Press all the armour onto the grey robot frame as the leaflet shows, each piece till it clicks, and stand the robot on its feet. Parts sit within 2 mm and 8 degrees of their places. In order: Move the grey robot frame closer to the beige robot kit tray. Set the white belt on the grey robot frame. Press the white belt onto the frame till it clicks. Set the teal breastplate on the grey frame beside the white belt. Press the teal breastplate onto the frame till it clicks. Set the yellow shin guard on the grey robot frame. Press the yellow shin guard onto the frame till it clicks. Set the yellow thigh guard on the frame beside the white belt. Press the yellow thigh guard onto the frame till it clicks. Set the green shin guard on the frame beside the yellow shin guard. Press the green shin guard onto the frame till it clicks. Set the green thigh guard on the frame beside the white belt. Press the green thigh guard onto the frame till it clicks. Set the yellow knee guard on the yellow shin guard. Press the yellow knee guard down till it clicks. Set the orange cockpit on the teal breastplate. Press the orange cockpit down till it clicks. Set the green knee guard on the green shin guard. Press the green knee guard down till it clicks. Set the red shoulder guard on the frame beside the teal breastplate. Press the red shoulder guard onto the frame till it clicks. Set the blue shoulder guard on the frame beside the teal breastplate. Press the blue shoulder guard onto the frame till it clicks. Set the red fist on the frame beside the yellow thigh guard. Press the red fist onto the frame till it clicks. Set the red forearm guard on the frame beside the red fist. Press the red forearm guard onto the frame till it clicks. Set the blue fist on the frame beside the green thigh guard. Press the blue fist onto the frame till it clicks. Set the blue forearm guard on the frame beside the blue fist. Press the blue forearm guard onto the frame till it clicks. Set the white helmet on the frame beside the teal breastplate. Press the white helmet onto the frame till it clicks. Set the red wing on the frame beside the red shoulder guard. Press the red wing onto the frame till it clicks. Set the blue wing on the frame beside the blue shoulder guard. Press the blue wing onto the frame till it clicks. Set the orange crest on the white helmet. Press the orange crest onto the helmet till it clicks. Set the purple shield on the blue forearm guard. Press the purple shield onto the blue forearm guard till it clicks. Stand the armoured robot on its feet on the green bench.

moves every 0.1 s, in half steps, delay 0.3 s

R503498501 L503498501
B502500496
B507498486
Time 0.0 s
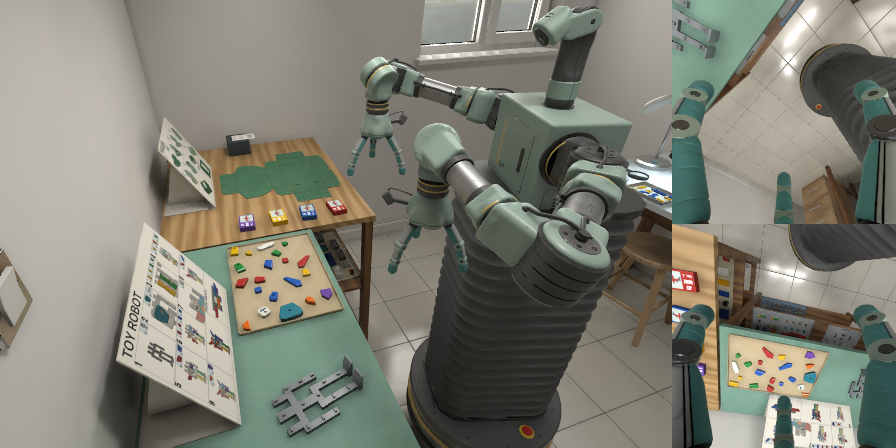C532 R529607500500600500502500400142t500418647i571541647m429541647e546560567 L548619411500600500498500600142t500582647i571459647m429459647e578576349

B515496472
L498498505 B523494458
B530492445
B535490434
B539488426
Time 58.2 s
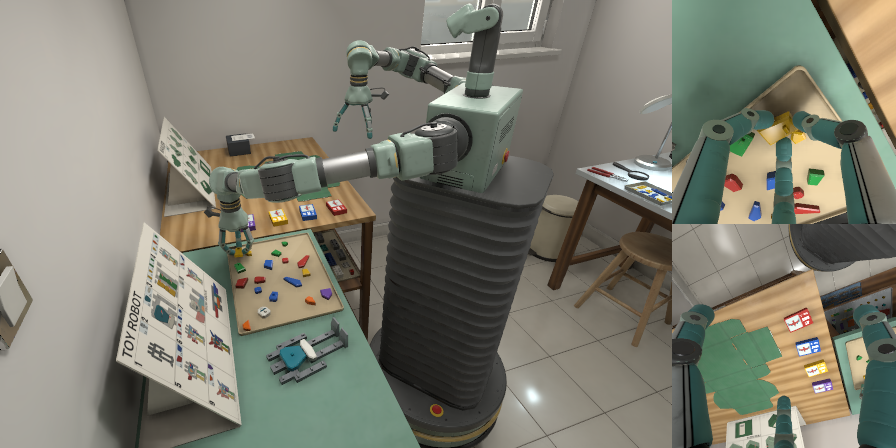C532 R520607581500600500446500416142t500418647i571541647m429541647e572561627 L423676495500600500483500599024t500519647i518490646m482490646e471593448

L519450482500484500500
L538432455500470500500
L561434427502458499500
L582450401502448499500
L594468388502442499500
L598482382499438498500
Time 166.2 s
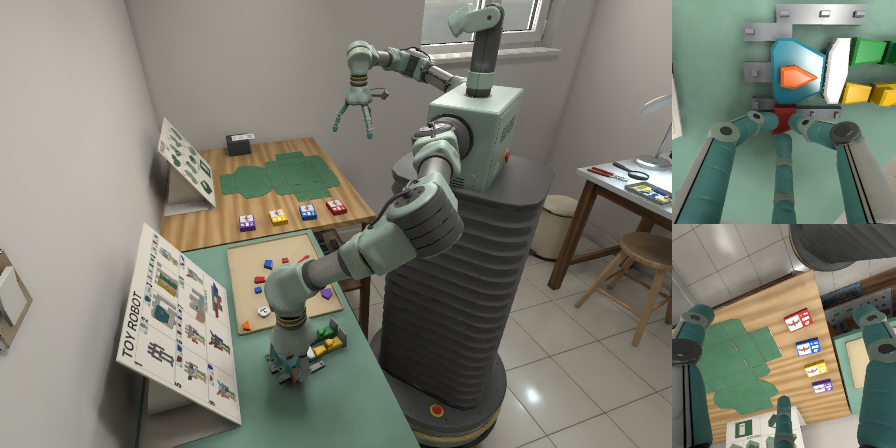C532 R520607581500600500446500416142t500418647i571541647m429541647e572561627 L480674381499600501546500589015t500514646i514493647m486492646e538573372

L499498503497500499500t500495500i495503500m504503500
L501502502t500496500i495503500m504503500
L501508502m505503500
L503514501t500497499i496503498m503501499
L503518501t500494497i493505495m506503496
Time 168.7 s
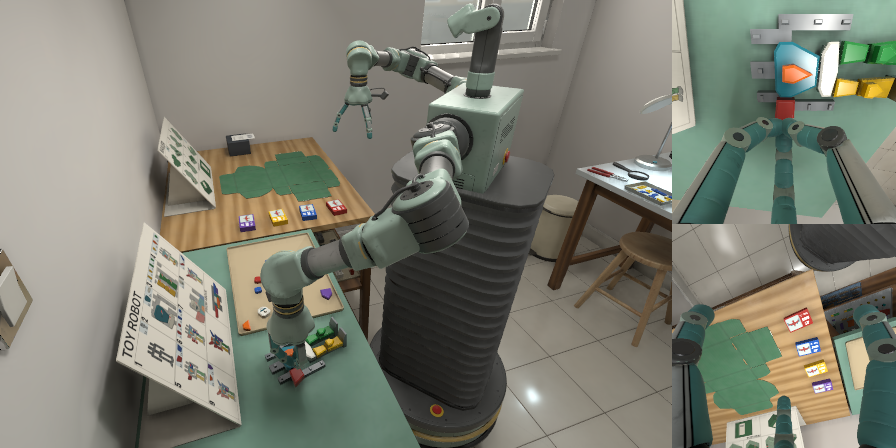C532 R520607581500600500446500416142t500418647i571541647m429541647e572561627 L479667382500600500546500589000t500504646i504495647m494496646e539571372

L461488631500518500500t500521502m483489503
L457492643500522500500t500510501i512493502
L456496650500524500500t500503501m496498501
L456496652501526502500t500500501i501500500
L456496652503528501500t500499501i500501500
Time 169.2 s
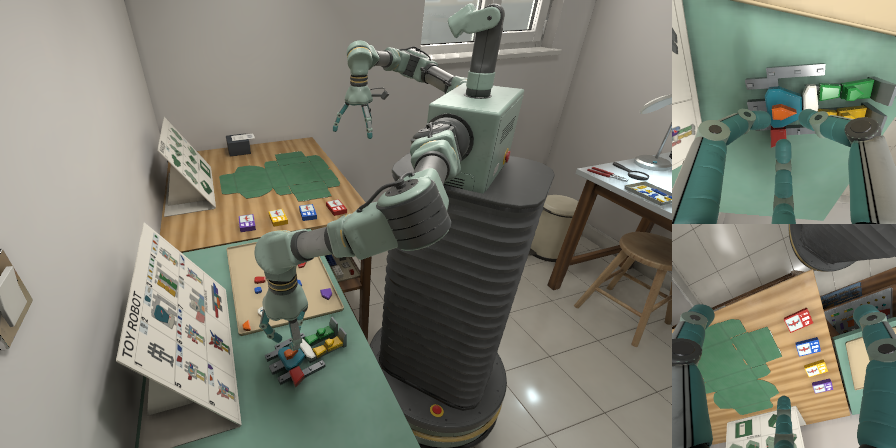C532 R520607581500600500445500416142t500418647i571541647m429541647e572561627 L475664395500600500552500585032t500526645i519487646m480488646e533571373

L456496652503528501500m500501500
L456496652500530500500m501501500
L456498652500530500500t500499500i500501500e391548577
L456496652500530500500e391542590
L456496652500528500500t500499500i499501500
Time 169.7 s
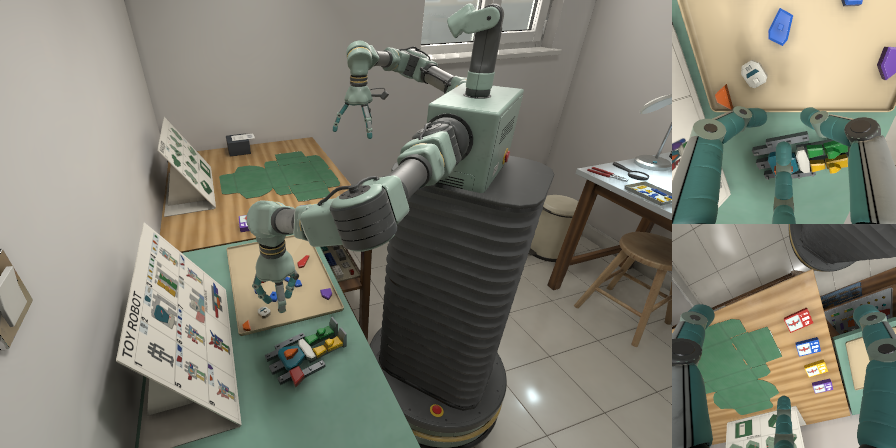C532 R520607581500600500445500416142t500418647i571541647m429541647e572561627 L466664424500600500566500575040t500528647i524485647m476486647e515578381

L456496652501528502500i499501500
L456500652501526502500
L459508647501524502500
L458522641500524500500
L469534617500520500500
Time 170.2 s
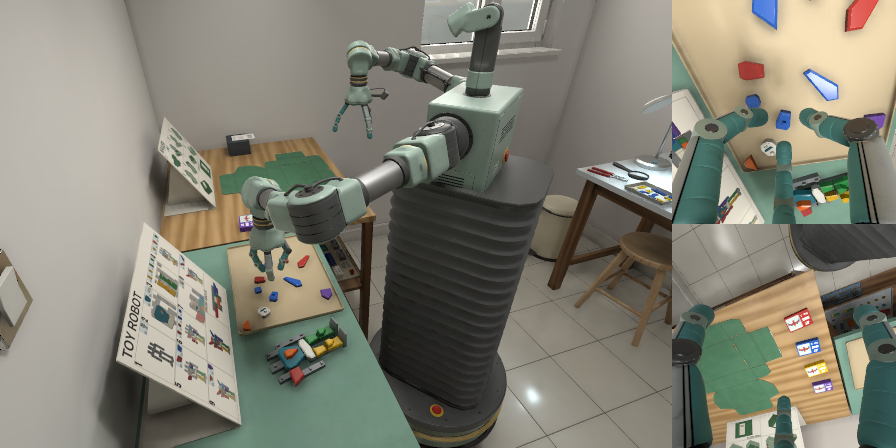C532 R520607581500600500445500416142t500418647i571541647m429541647e572561627 L456664454501600500580500561037t500527647i523486647m477487647e495586398

L477546584500514500500
L488542547501508502500
L497528520501504502500
hold
hold
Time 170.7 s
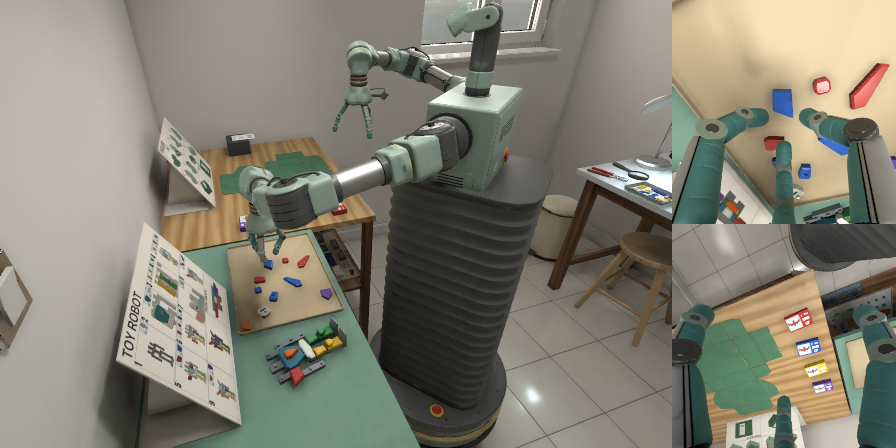C532 R520607582500600500445500416142t500418647i571541647m429541647e572561627 L448670480501600500588499547037t500526647i523487647m477487647e481592419

hold
hold
L504508500
L504520499
L504528499
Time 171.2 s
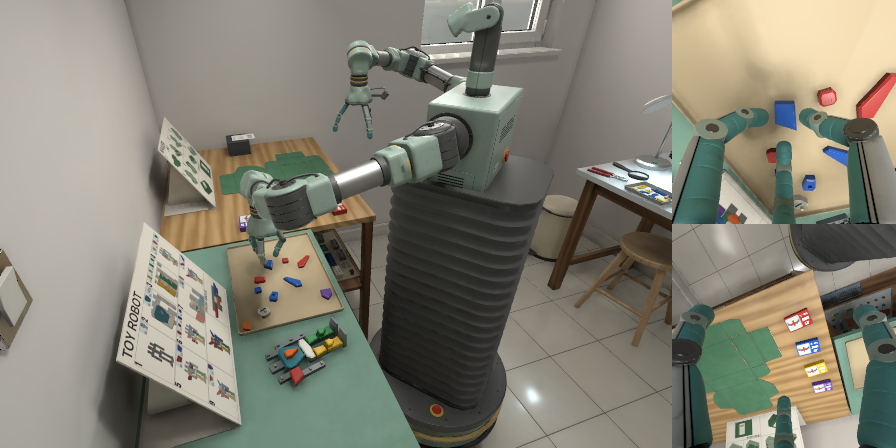C532 R520607581500600500446500416142t500418647i571541647m429541647e572561627 L448673482500600500589500546037t500526647i523487647m477487647e480594421

L504530499
L502524499
L502518499
L502510499
hold
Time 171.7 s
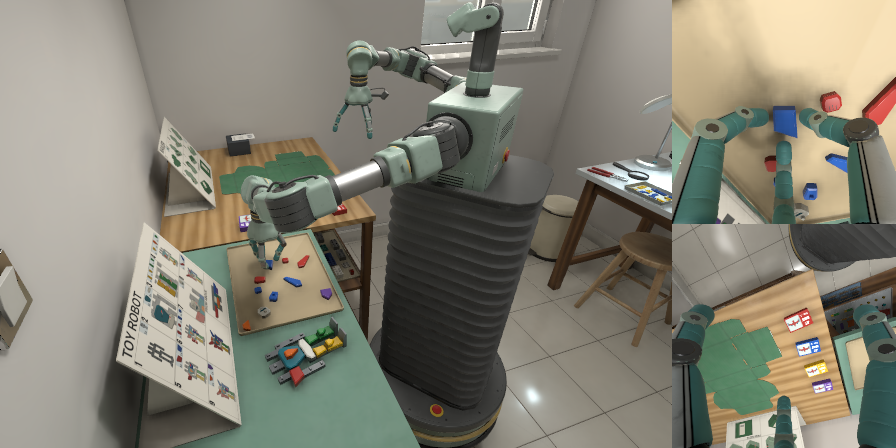C532 R520607581500600500445500416142t500418647i571541647m429541647e572561627 L448677482500600500589500546037t500526647i523487647m477487647e480596422

hold
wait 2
Lt500495500i496503500m504502500
Lm504503500
Lt500495500i495503500m505503500
Lt500495500i495503500m505503500
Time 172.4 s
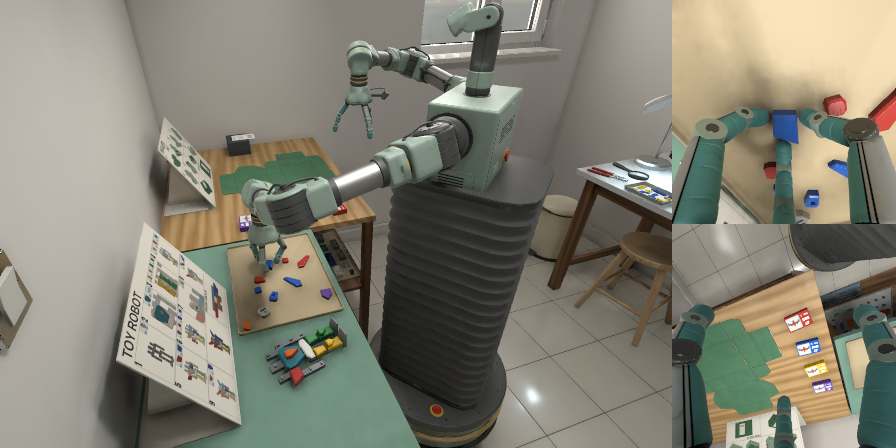C532 R520607581500600500445500416142t500418647i571541647m429541647e572561627 L448679481500600500589500546037t500526647i523487647m477487647e480597422

L504498500t500494500i494503500m505503500
Lt500499499i497502499m502501499
Lt500496498i493504497m506504497
Lt500496497i493505496m507504496
Lt500495498m506504497
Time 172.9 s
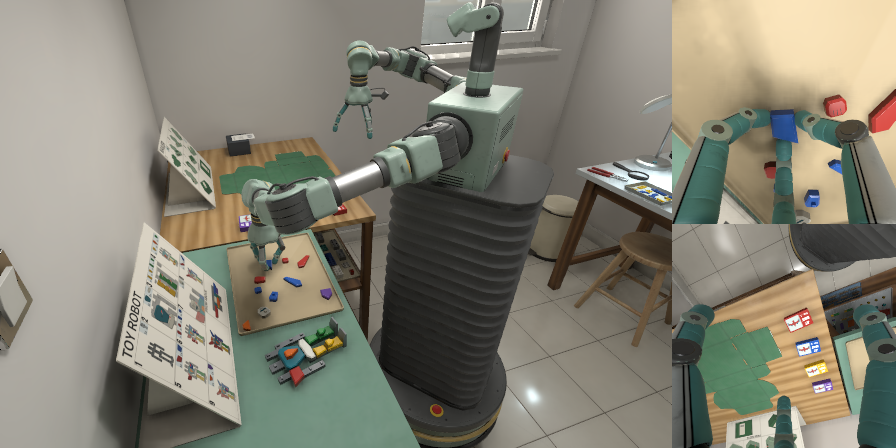C532 R520607581500600500445500416142t500418647i571541647m429541647e572561627 L448679482500600500589500546028t500520648i520488648m481489648e480597422

L503494501
L503488501m505503498
L503478501
L503470501
L502474499
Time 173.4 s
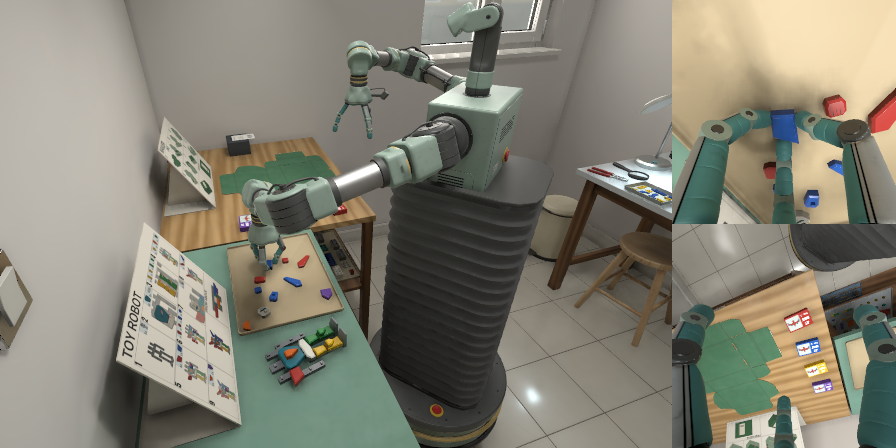C532 R520607581500600500446500416142t500418647i571541647m429541647e572561627 L448679481500600500589500546026t500521647i519489647m482490647e480597422

L502482499
hold
hold
L503496501
hold
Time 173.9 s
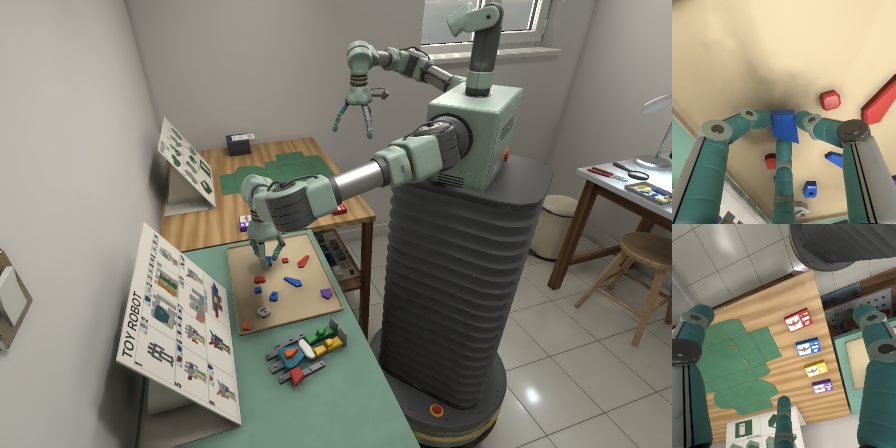C532 R520607581500600500446500416142t500418647i571541647m429541647e572561627 L448676481500600500589500546026t500521647i519489647m482490647e480596422

L503492501
L504482499
L505472496500492500500
L506462489500474500500
L506456478500454500500
L510454464500438500500
L513458452500430500500
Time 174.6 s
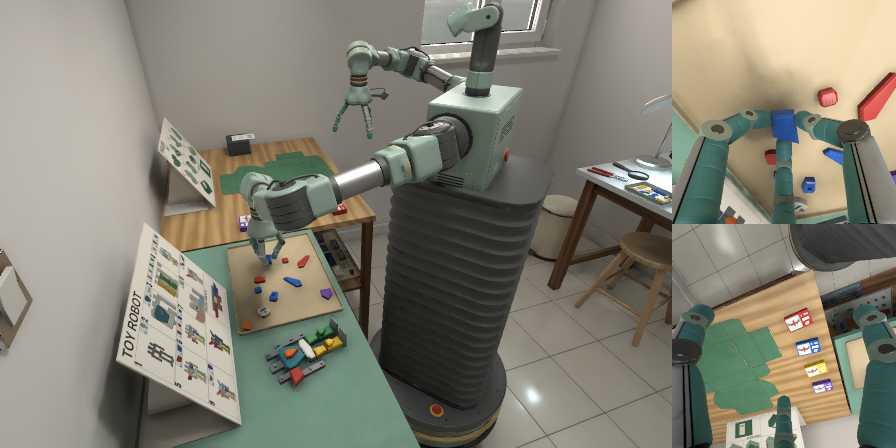C532 R520607581500600500445500416142t500418647i571541647m429541647e572561627 L448673481500600500588500548026t500521647i519489647m482490647e480595421

L515464440500426500500
L518472435500422500500i495505498m505504498
L520480430500420500500
L519486428500416500500
L519490428500412500500
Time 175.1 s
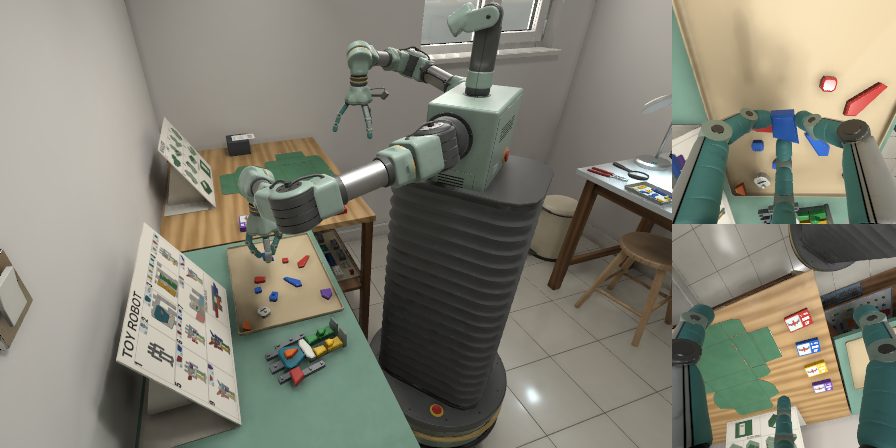C532 R520607581500600500445500416142t500418647i571541647m429541647e572561627 L449667475500600500565500576026t500521647i519489647m482490647e483592414

L519494428500408500500
L519494428500406500500
L520496426500402500500
L518496426500400500500
L518496426500396500500
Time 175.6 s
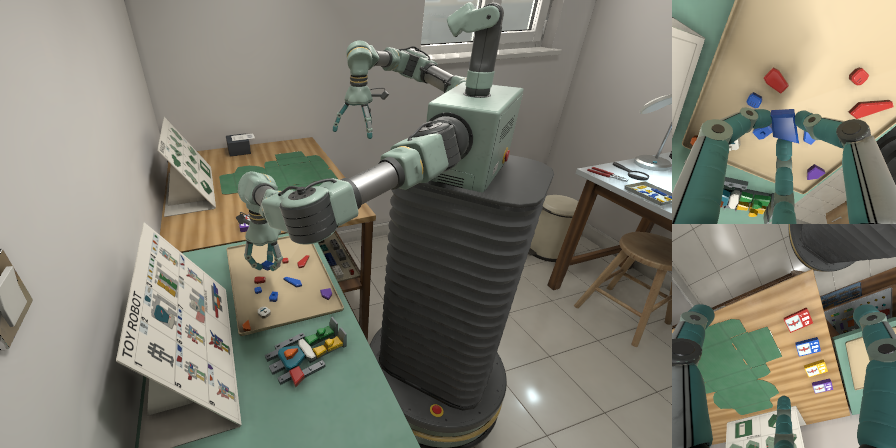C532 R520607581500600500446500416142t500418647i571541647m429541647e572561627 L453664459500600500507500600026t500521647i519489647m482490647e491589403

L519496428500396500500
L518498426500394500500
L519498428500394500500
L521498427500394500500
L519496428498396501500
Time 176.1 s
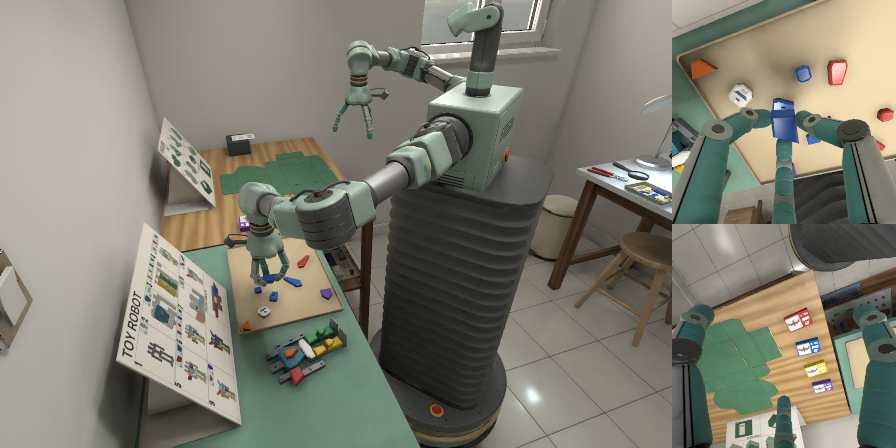C532 R520607581500600500446500416142t500418647i571541647m429541647e572561627 L456664446500600500448500586026t500521647i519489647m482490647e499586393

L520496426500398500500
L518496426500400500500
L520498426500402500500
L519498428500404500500
L519500428500408500500e534484478
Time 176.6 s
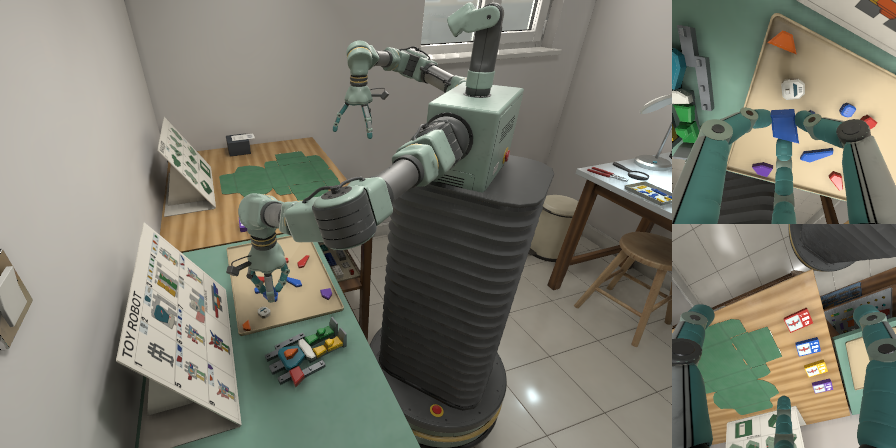C532 R520607581500600500446500416142t500418647i571541647m429541647e572561627 L460664431500600500403500525026t500521647i519489647m482490647e507580386

L519504428500412500500e536488477
L517508429500416500500
L518514431500420500500
L518522435500422500500m504504498
L515530445498424501500
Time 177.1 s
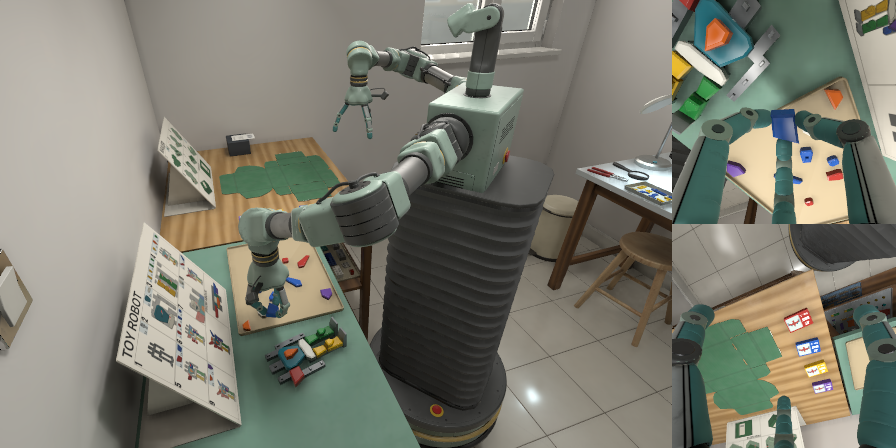C532 R520607581500600500446500416142t500418647i571541647m429541647e573561627 L463665416500600500407500463026t500521647i519489647m482490647e515575381

L513534456498432501500
L510536470498444501500
L506532483500462500500
L505526491500478500500
L503518497
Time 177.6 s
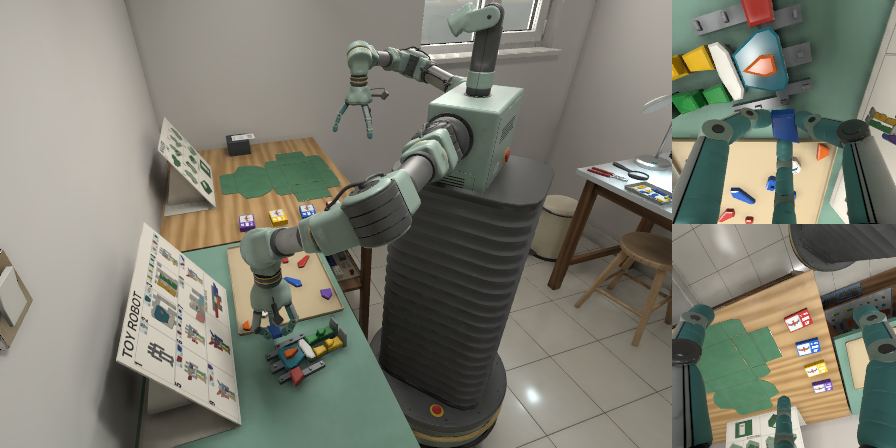C532 R520607581500600500446500416142t500418647i571541647m429541647e572561627 L465670405500600500438500422026t500521647i519489647m482490647e520574379

hold
hold
hold
hold
L505500502
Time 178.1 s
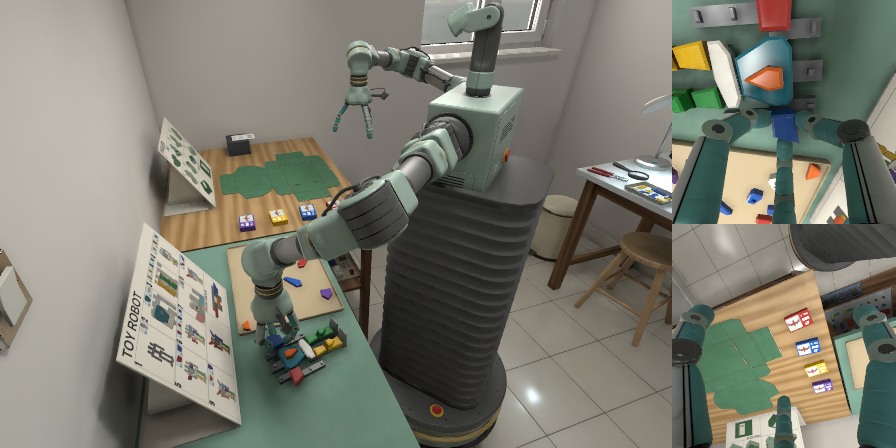C532 R520607581500600500445500416142t500418647i571541647m429541647e572561627 L466675403500600500448500414026t500521647i519489647m482490647e519575379

L505504502499502498500
L505506502
L503506501
L503504501
L503504501
hold
L503500501
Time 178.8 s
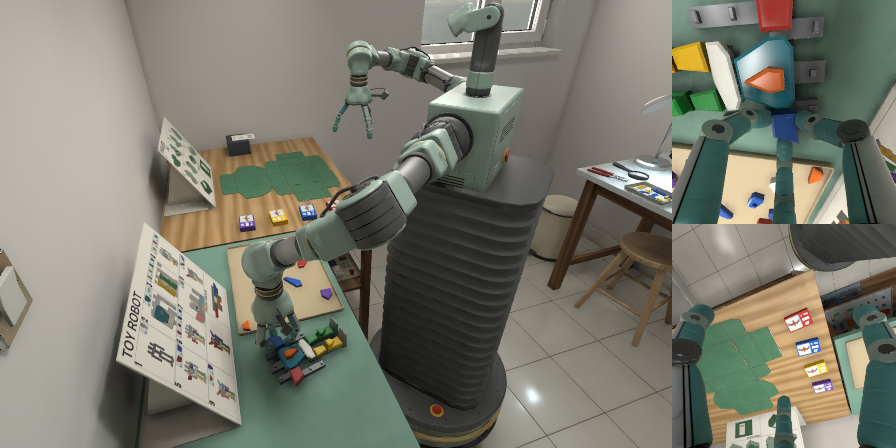C532 R520607581500600500445500416142t500418647i571541647m429541647e573561627 L466676403501600499448500415026t500521647i519489647m482490647e518576380

hold
L503498501
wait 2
Lt500497499i498502499m502502499
Lt500499500i499500500m501500500
Lt500502500i501499500m499499500
Lt500503500i503499500m497499500
Lt500503500i503499500m497499500
hold
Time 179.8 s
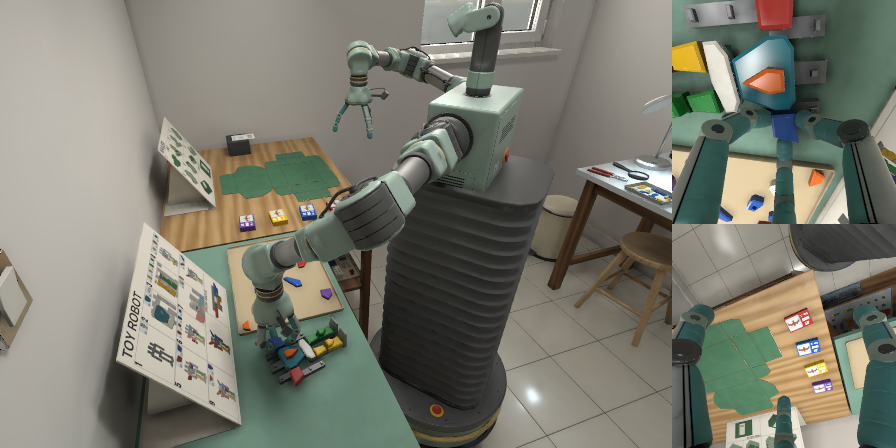C532 R520607581500600500446500416142t500418647i571541647m429541647e572561627 L466677403501600499448500415028t500522647i520489647m482490647e517576380

Li500499500m499499500
hold
L503494501t500500499i499500499
L503488501
L503480501m500499500
L503472501
L503474501
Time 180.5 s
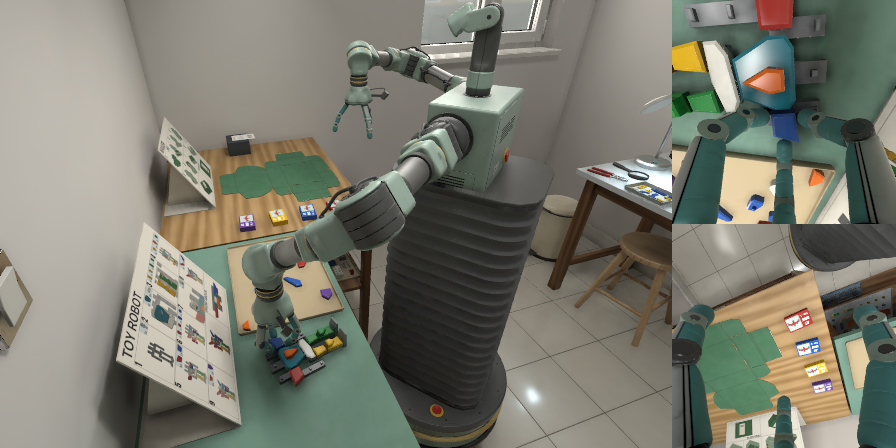C532 R520607581500600500446500416142t500418647i571541647m429541647e572561627 L466677403501600499448500415034t500525647i522487647m479488647e517576380

L502480499
hold
hold
hold
Lt500496500i497502500m504503500
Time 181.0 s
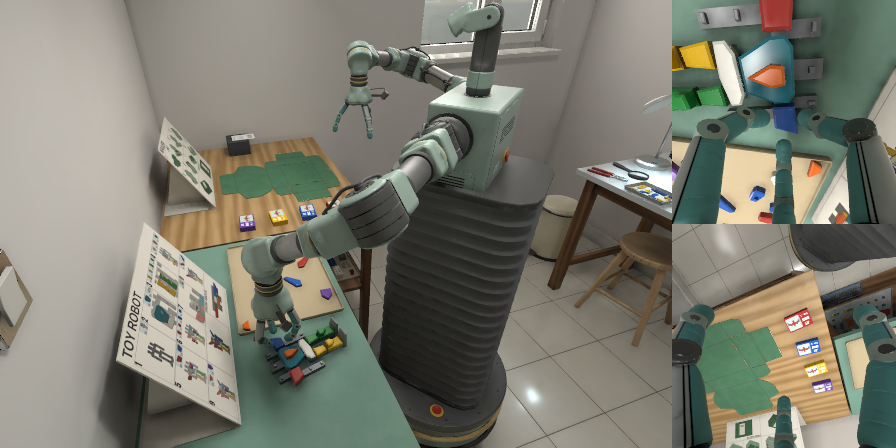C532 R520607581500600500446500416142t500418647i571541647m429541647e572561627 L466674403501600499448500415033t500525646i521488646m479488647e519575379

Li496502500m505503500
L504498500t500496500i496502500
L504498500501500502500t500496500i496502500m505503499
L504498499t500496500i496502500m505503499
Lt500496500i496502500m505503500
L504496499t500496500i496503500m504502500
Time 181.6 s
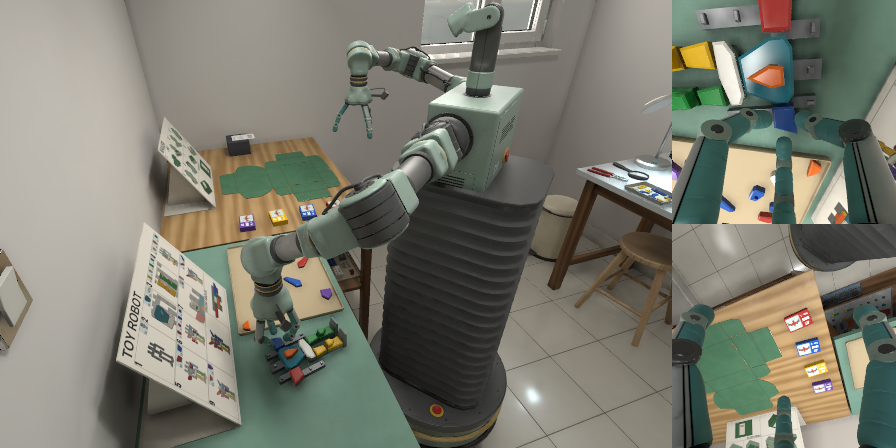C532 R520607581500600500446500416142t500418647i571541647m429541647e572561627 L466673403501600499448500415025t500521646i518489646m483490647e519575379

L504498499t500496500i496503500m504502500
Lt500496500i496503500m504503500
L504498499t500496500i496502500m504502500
Lt500496500i496502500m504502500
L504498499501500502500t500496500i496502500m505502500
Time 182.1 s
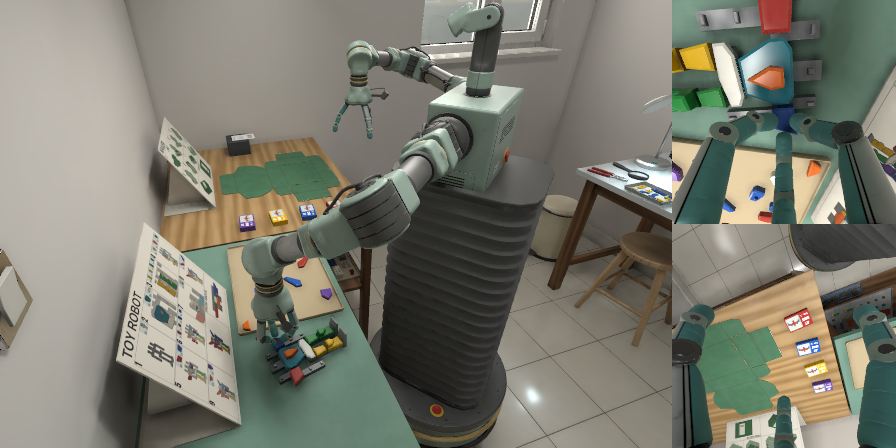C532 R520607581500600500446500416142t500418647i571541647m429541647e572561627 L466674403500600500448500415013t500515646i513492647m489493647e519574379

L504502499t500496500i495503500m505503500
L504506499t500496500i495503500
L504512499t500495500
L504518499t500498499i496502498m504503498
L502524499t500495497i493503496m507504496
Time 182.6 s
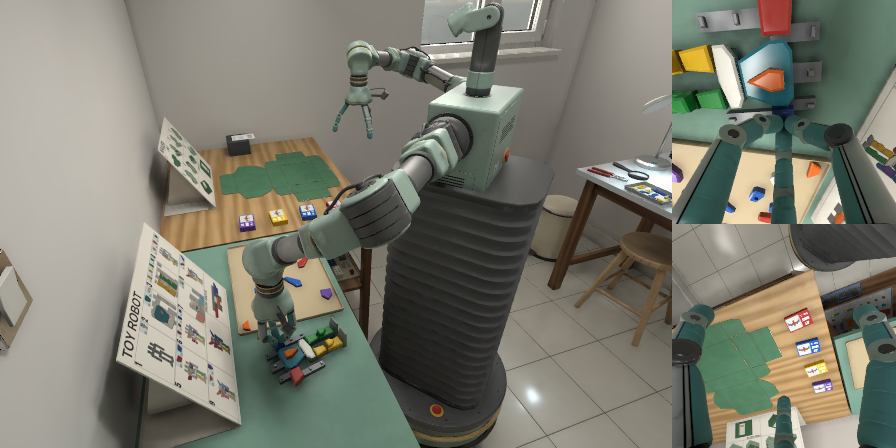C532 R520607581500600500446500416142t500418647i571541647m429541647e572561627 L466674403500600500448500415001t500509646i508495647m494496647e520574379

L502528499t500495497i493504496
Lt500485492i481510488m519510487
Lt500476484i469516475m530517474
L503516497t500471479i464519467m535520466
L503504497
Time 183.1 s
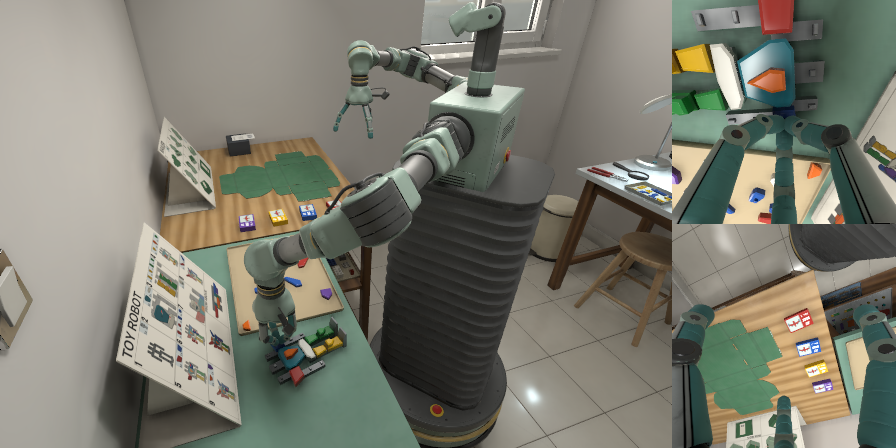C532 R521607582500600500445500416142t500418647i571541647m429541647e572561627 L467675403499600500448500415000t500508647i507497647m495497647e519575379

L505490496
L505474496
L505454496i466519468
L504440500e522490489
L505448502
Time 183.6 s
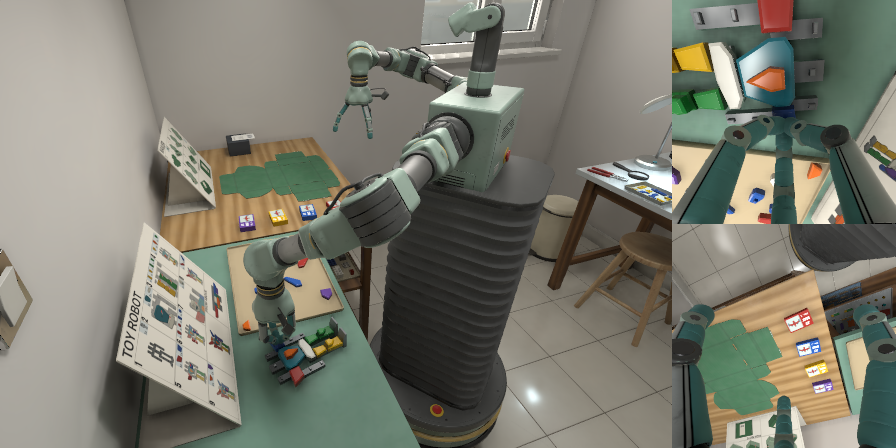C532 R521607582500600500445500416142t500418647i571541647m429541647e572561627 L466675403499600500448500415000t500506646i505498646m496498646e519575379

hold
L503486501
hold
Lt500478485i471516475m529516475
Lt500484490i478512483m522512483
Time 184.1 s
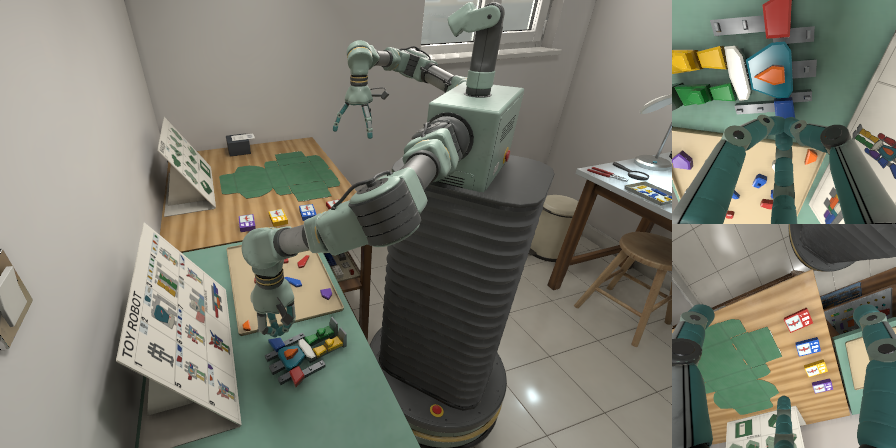C532 R521607581500600500446500416142t500418647i571541647m429541647e573561627 L467667403499600500448500415000t500506646i506498646m496498646e523573377

L503492512500502500500t500487491i482510485m519510485
L500484532500504500500t500499496i495503494m505503494
L498480565500510500500t500512499i510495499m489494499
L496482598500514500500t500517501i516491501m483491501
L494488623500520500500t500514502m485491502
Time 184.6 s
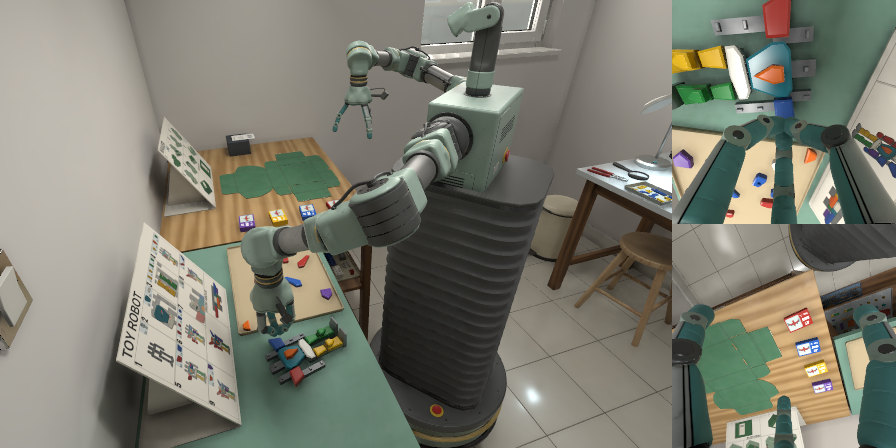C532 R520607581500600500446500416142t500418647i571541647m429541647e572561627 L467667403500600500448500415000t500507646i506498646m495497646e523573377

L494492638500524500500i509494502
L494494644500526500500m497498501
L493496647500528500500t500499500i500499500
L494496649500530500500t500499500i499500500
L494496649500532500500m501500500
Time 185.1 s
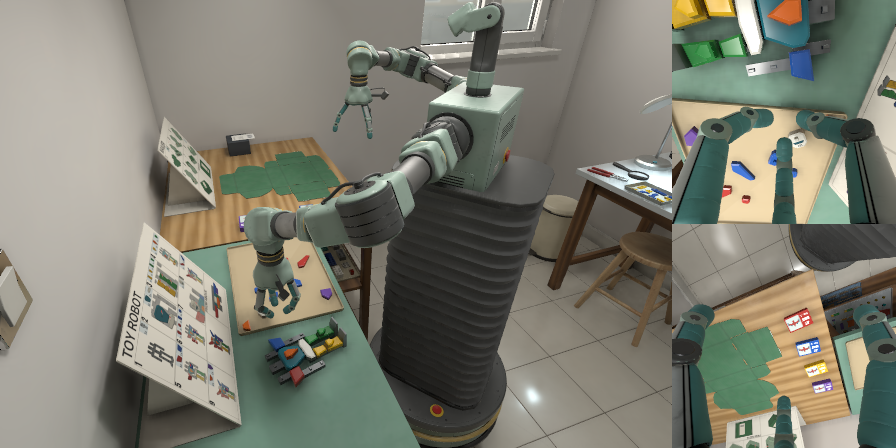C532 R520607581500600500445500416142t500418647i571541647m429541647e572561627 L465664420500600500440500420030t500523646i521490646m480489646e516576381

L494496649500532500500
L494496649500530500500i499500500
L493498647500530500500t500499500e415544600
L493502647500528500500i499500500m501501499e417538607
L493512642500526500500
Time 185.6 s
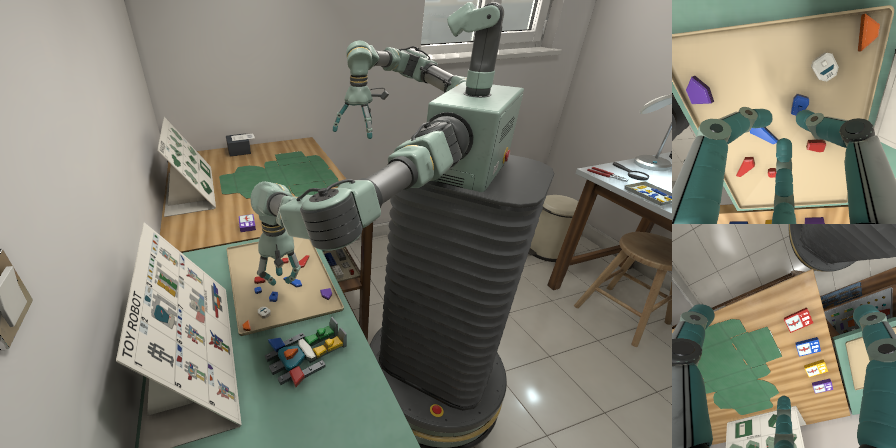C532 R520607581500600500445500416142t500418647i571541647m429541647e572561627 L463664449500600500425500434030t500523646i520489646m480489647e500585392

L494524633501524502500m501500500
L495536609501520502500
L499544575501516502500
L502540542
hold
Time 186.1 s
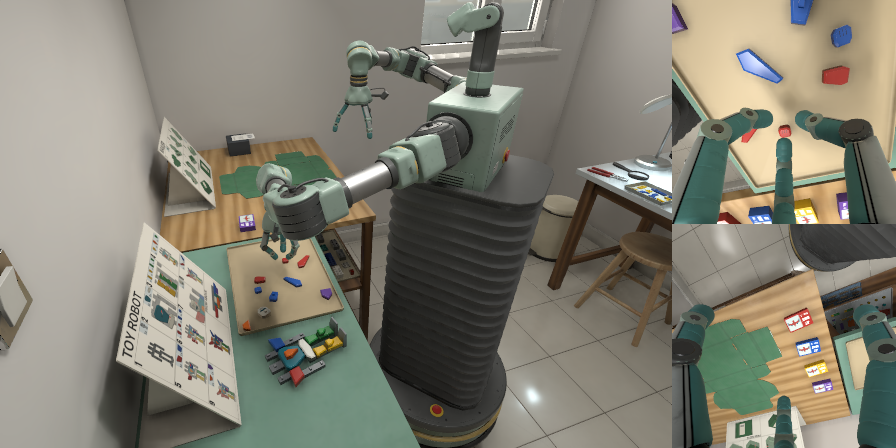C532 R520607581500600500445500416142t500418647i571541647m429541647e572561627 L461665475500600500415500448028t500522646i519489646m481489646e484593412

hold
hold
L503498501
hold
L503500501
